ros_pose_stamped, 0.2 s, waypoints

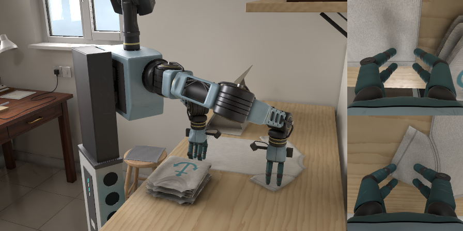R 383 -435 848, -1 0 -100, 76 64 0, 34, tips 19 -25 131, 19 25 131, -19 25 131, -19 -25 131. L 243 -160 848, -1 0 -100, -77 -64 1, 34, tips 19 25 131, 19 -25 131, -19 -25 131, -19 25 131. Base. Camera -474 -1194 1483, 48 81 -34, 86 -51 -2
right_pose: {position: {x: 0.3829, y: -0.4355, z: 0.8481}, orientation: {x: -0.422, y: -0.907, z: -0.001, w: 0.003}}
right_gripper: {position: 0.0335}
right_thumb: {thumb_x: 0.0186, thumb_y: -0.0250, thumb_z: 0.1314}
right_index: {index_x: 0.0186, index_y: 0.0247, index_z: 0.1307}
right_middle: {middle_x: -0.0186, middle_y: 0.0247, middle_z: 0.1307}
right_ring: {ring_x: -0.0186, ring_y: -0.0247, ring_z: 0.1307}
left_pose: {position: {x: 0.2426, y: -0.1597, z: 0.8484}, orientation: {x: 0.905, y: -0.425, z: -0.004, w: 0.002}}
left_gripper: {position: 0.0338}
left_thumb: {thumb_x: 0.0186, thumb_y: 0.0248, thumb_z: 0.1313}
left_index: {index_x: 0.0186, index_y: -0.0252, index_z: 0.1313}
left_middle: {middle_x: -0.0186, middle_y: -0.0252, middle_z: 0.1313}
left_ring: {ring_x: -0.0186, ring_y: 0.0248, ring_z: 0.1313}
base: {forward: 0.0000, left: 0.0000, turn_left: 0.000}

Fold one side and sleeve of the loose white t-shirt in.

right_pose: {position: {x: 0.3825, y: -0.4362, z: 0.8467}, orientation: {x: -0.422, y: -0.907, z: -0.001, w: 0.003}}
right_gripper: {position: 0.0339}
right_thumb: {thumb_x: 0.0186, thumb_y: -0.0250, thumb_z: 0.1306}
right_index: {index_x: 0.0186, index_y: 0.0251, index_z: 0.1307}
right_middle: {middle_x: -0.0186, middle_y: 0.0251, middle_z: 0.1307}
right_ring: {ring_x: -0.0186, ring_y: -0.0251, ring_z: 0.1307}
left_pose: {position: {x: 0.2429, y: -0.1599, z: 0.8464}, orientation: {x: 0.905, y: -0.425, z: -0.004, w: 0.002}}
left_gripper: {position: 0.0336}
left_thumb: {thumb_x: 0.0186, thumb_y: 0.0250, thumb_z: 0.1305}
left_index: {index_x: 0.0186, index_y: -0.0255, index_z: 0.1310}
left_middle: {middle_x: -0.0186, middle_y: -0.0255, middle_z: 0.1310}
left_ring: {ring_x: -0.0186, ring_y: 0.0253, ring_z: 0.1310}
